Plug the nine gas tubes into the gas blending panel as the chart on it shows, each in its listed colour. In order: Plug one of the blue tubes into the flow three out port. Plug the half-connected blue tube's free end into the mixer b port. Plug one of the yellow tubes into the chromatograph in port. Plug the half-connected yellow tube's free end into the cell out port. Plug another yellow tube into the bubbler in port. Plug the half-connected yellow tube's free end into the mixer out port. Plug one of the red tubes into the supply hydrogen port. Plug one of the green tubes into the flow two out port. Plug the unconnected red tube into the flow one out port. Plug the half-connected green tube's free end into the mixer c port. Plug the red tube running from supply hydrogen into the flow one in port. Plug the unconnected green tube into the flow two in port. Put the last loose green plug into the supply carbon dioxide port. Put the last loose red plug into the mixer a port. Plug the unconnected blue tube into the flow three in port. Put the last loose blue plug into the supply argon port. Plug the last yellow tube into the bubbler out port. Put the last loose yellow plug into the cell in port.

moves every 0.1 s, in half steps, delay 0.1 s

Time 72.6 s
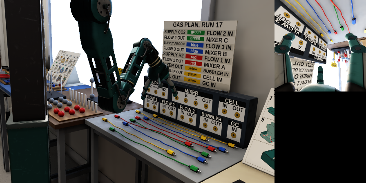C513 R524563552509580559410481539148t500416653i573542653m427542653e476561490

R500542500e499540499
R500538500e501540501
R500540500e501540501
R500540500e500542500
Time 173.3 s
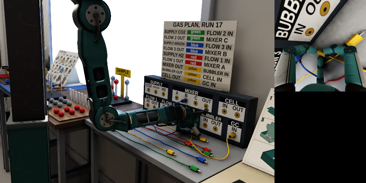C513 R567606535548575546452566443020t500482636i515509637m483510636e470570473

Rt500504500i498499500m499500500
Rt500504500i500500499
Rt500504500
Rt500504500
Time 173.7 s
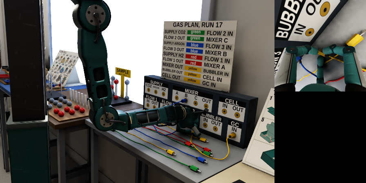C513 R567606535549575546452566443016t500487636i514508637m483510636e470570473

Rt500500499i496498498m502499500
Rt500501498i494496497m504497498
Rt500501498
hold
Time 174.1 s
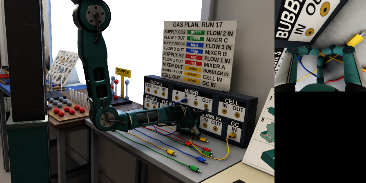C513 R567606535549574546452567443014t500488635i513507636m484509635e470570473

hold
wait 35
R500504500
R500498500
R500490500
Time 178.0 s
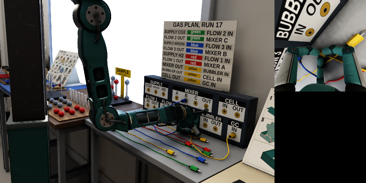C513 R567606535549575545452566443011t500489634i512507636m485509635e469570473

R500480500i496498498
R500474500t500501500m503499500
R500480500t500502500i497499499m503498500
Rt500500502i501500503m501499503
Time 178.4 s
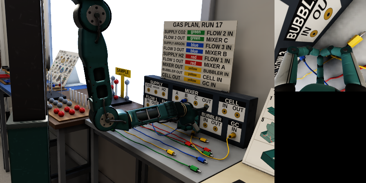C513 R567601535549574545452566443005t500490634i508504634m488507634e469570473

Rt500500502m502499502
Rt500498502i502501502m500500502
R499500499t500500499i499500499m500500499
R493494493t500497500i502501500m497501500
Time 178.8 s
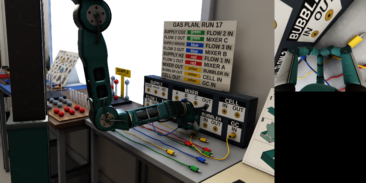C513 R567601535549574545452566443006t500489636i509505636m489506636e469570473

R487486488t500491500i508505500m493504500
R484482485t500487501i512507501m490506501
R483484483
R484484485
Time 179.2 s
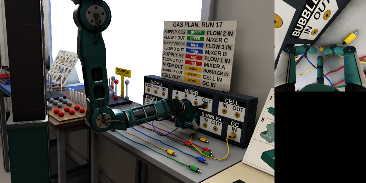C513 R563598532549574545452567443027t500478637i518510636m481511636e465570471

R484486485i503502500
R484486485
R485484486
R491490492
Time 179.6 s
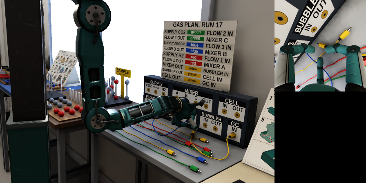C513 R560595528549574545452566443032t500476637i521512636m479512637e462570469

hold
hold
hold
hold
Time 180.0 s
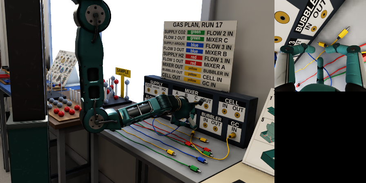C513 R560594528549574545452566443032t500476637i521512636m479512637e461570469

R504516486501504504500t500499500
R509534474502508509500
R513546475502510509500
R516550485502508506500
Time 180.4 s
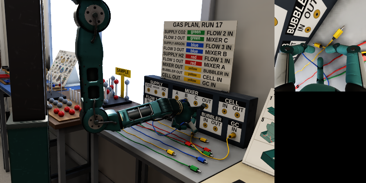C513 R561601524548576544446565446033t500475637i521512636m479512637e461570469

R516542497503506503500
R511528504
R504514504
hold
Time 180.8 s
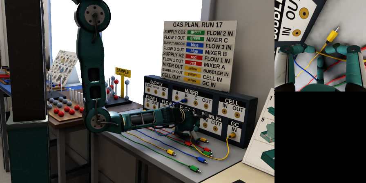C513 R564607524548576544444565448032t500475637i521512636m479512636e463570470

R499504501499500501500
Rm499501500
Ri501501500
Rt500503500i498499500m502499500
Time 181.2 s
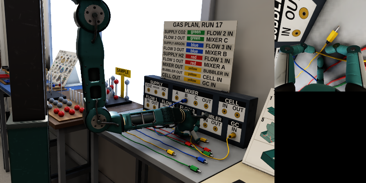C513 R564607524547577543444564448032t500475637i521512636m479512636e464570470

Rt500505500i496498500m504498501
Rt500505500
Rt500504500i496498500m504498500
Rt500504500i496498500m504497500
Ri496498500m504498500
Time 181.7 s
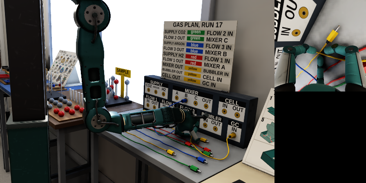C513 R564607524547577543444564448022t500481637i517510636m483510636e464570470

Rt500504500i496498500m504498500
Rt500504500i496498500m504498500
Rt500504500i496498500m504498500
Rt500504500i496498500m504498500
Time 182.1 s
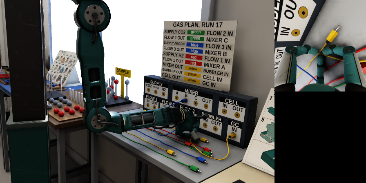C513 R563607524547577543444564448012t500485637i513507636m488507636e464570470

Rt500504500i496498500m504498500
Rt500505500i496498500m504497500
Rt500505500i496498500m504497500
Rt500505500i496497500m505497500
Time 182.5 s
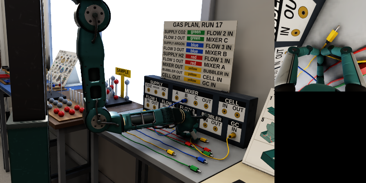C513 R563607524547577543444564448003t500491637i509505637m492505637e463570470

R500498500t500505499i495497499m505497499
R500492500t500506499i495497499m506497498
R500484500t500507499i494496499m507496498
R500476500i493496498
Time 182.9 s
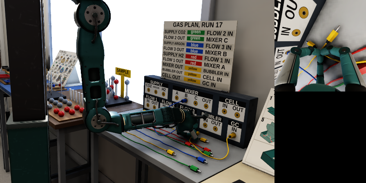C513 R563606524547577543444564448000t500493639i508504639m493504639e463570470

R500474500t500504497i496498497m505497496
R500484500t500507494i492495493m509495492
Rt500510492i489494490m512493489
Rt500512492i486492489m514492488
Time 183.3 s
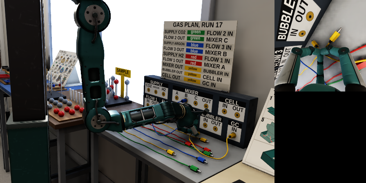C513 R563602524547577543444564448000t500493639i507504640m493504640e463570470

hold
Rm514492488
Rt500512491
hold
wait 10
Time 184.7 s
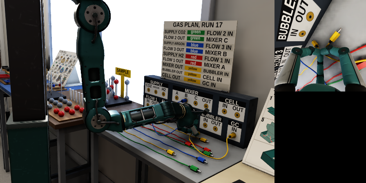C513 R564602524547577543444564448000t500494639i507504640m494504640e463570470

hold
hold
hold
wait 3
R497494497
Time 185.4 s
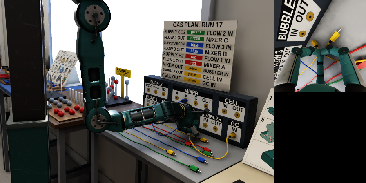C513 R564602524547577543444564448000t500494639i507504640m494504640e463570470

R492488494
R486484491
R481484488
R475488484
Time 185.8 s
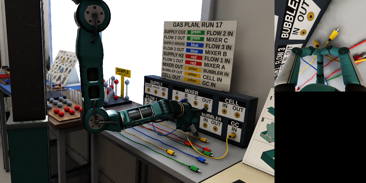C513 R561599522547577543444564448000t500494639i507504640m494504640e460570469

R471494483
R473502484
R475510484
R481514488
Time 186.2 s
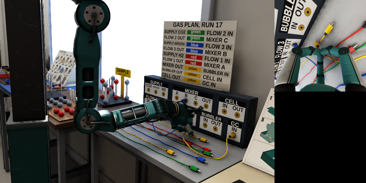C513 R555599519547577543444564448000t500494639i507504640m494504640e454570467

R485518492
R492518497
R497516497t500511491
Rt500505494i493496492m507496492
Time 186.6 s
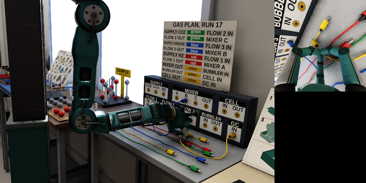C513 R553603518547577543444564448000t500494639i507504640m494504640e452570466

Rt500492496i504502495m496503495
R500500500t500484499i512507497m487507497
Rt500484499i513508499m486508498
hold
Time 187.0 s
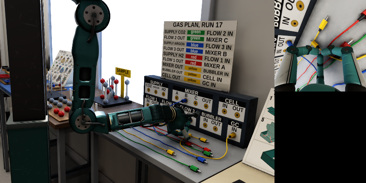C513 R553603518547577543444564448020t500481637i516509636m485509636e452570466

Rm495503500
Ri501501500
hold
hold
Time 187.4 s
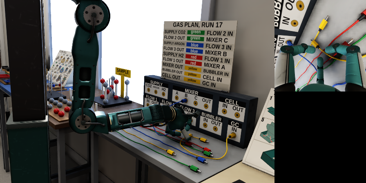C513 R553603518547577543444564448030t500477636i520512637m480512636e452570466

hold
hold
hold
R500492500
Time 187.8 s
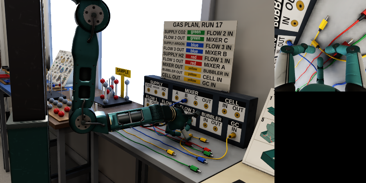C513 R553603518547577543444564448030t500477636i520512637m480512636e452570466

R500484500
R500474503
R500468506
R501468507
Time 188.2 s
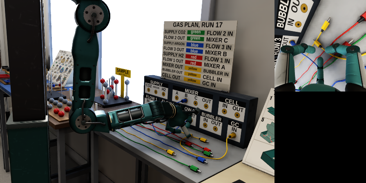C513 R553598518547577543444564448030t500477636i520512637m480512636e452570466

R501472507
R500484503
R500494500
R500500500
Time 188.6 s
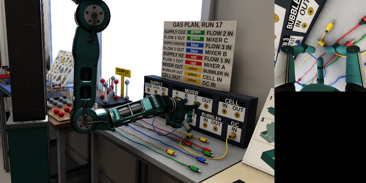C513 R553594519547577543444564448030t500477636i520512637m480512636e453570467

hold
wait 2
R508512509500504500500
R516524515500510500500
R520534520500516500500
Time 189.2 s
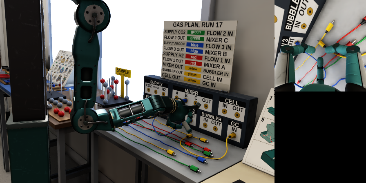C513 R555597521549577542442564450030t500477636i520512637m480512636e454570467

R523538520500518500500
R520536520501514499500
R516532515
R512526508
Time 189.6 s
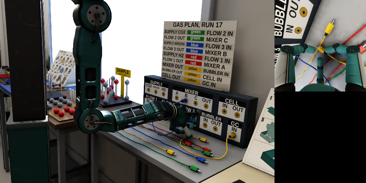C513 R559605524553576537437565456030t500477636i520512637m480512636e458570468

R508520506
hold
R500504500
R500504500
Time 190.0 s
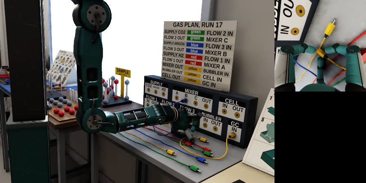C513 R560607525553576537438565456030t500477636i520511636m480512636e459570468

Rt500506500i496498500m504498500
hold
Ri496498500
Rt500504500i496498500m504498500
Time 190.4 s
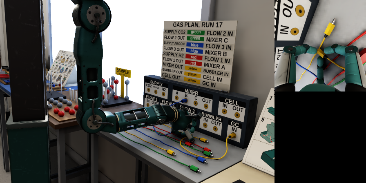C513 R560607525553576537437565456021t500482636i517510636m483510636e459570468

Rt500503500i496498500
Rt500503500i496498500m501499500
Rt500504500i501500500m499501500
Rt500504500
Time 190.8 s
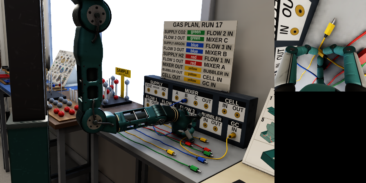C513 R560607525553576537438565456016t500486636i515508637m484509636e459570468

Rt500499500i499499499m501500500
Rt500500499i496497498m504498499
Rt500502497i492496496m507496496
Rt500505496i490494494m509495494
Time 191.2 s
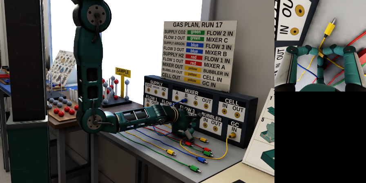C513 R560607525553576537437565456014t500487635i514508636m485509636e459570468

hold
hold
hold
hold
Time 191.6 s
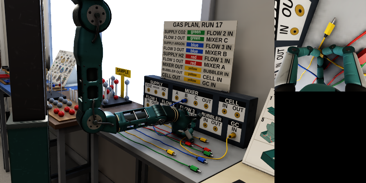C513 R560607525553576537437565456011t500491632i513508636m485509636e459570468

R500498500t500500501
R500490500
R500480500m509495494
R500472500
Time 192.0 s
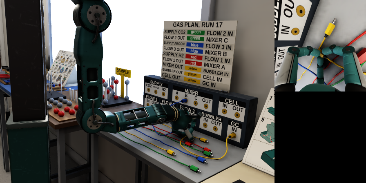C513 R560605525553576537437565456011t500491633i513508636m485509636e459570468

R500478500
R500488500
hold
hold
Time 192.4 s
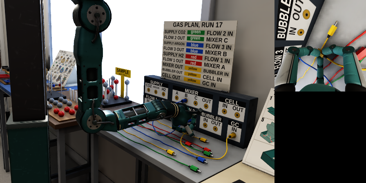C513 R560602525553576537438565456011t500491633i513508636m485509636e459570468

hold
R501476499499500499500
R506448492
R518430476500502494500
R532426458499504490500
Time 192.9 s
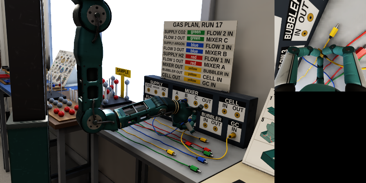C513 R561595524554576537438565456011t500491633i513508636m485509636e459570468

R542428444498504489500
R548434436499504487500
R551438434499504487500
R552438435499502487500t500499501
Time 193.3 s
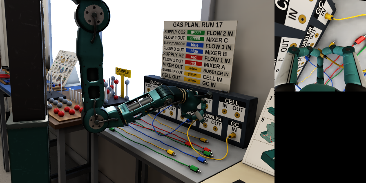C513 R571579511561571535443570457011t500491633i513508636m485509636e465570470

R559444440499502490500
R567458446499504490500i491496493
R575492471499504490500
R577524499499504490500i491496493
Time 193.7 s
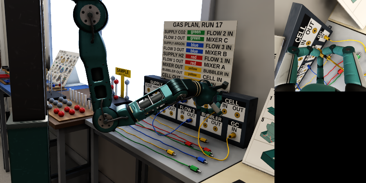C513 R584569499568566533448575458012t500490633i513508636m485509636e477569469

R562536512i491496494m509496494
R539532517i491496494m509496494
R518518511i491496494m509495494
Ri491496494
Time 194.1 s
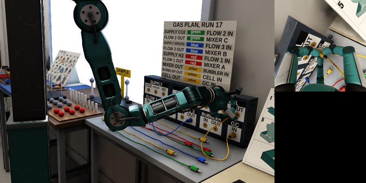C513 R596576501570564532450576458012t500490633i513508636m485509636e483567470

R500500500i491496494
Ri491496494m509496494
Ri491496494m509496494
R505502506500498500500i491496494m510495494
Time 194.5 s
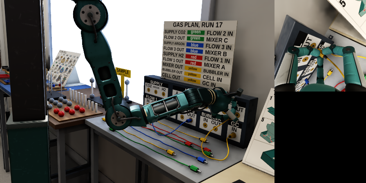C513 R596576501570564532450576458012t500490633i513508636m485509636e483567470

R511504509i491496494m510496494
R511504509i491496494m509496494
R508502506i491496493m509496493
R507500505i491496493m510496493
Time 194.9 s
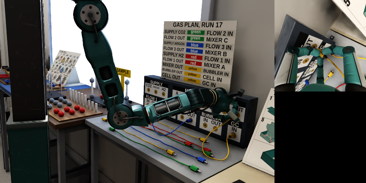C513 R598576503570564533450576458012t500490633i513508636m485509637e485567471

R505500506500498497500i491496493m510496493
R504498504505494493500i490496494m509496494
R501494504511490488500i490496494m509496494
R502492506514488482500i490496494m509496494
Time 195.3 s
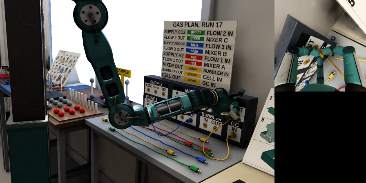C513 R599576503571560536454579458012t500490634i513508636m485509636e485567470

R504492504514490482500t500501499i492495494
R505494503509494489500
R507496505
R508496506
